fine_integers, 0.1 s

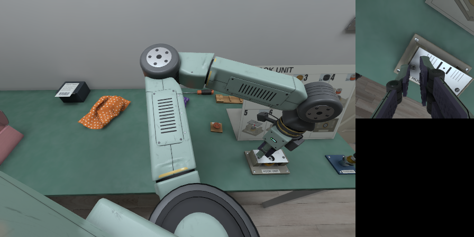R 552 -171 867, 0 0 -100, 80 -60 0, 14. Base. Head 22 50. Camera 227 29 1324, 60 24 -77, 37 -93 0
55193,-17088,86721,28056,14106,69,1417,0,0,0,3838,8719

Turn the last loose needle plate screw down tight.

55042,-16722,86251,26167,17371,76,1418,4,7,-1,3826,8718
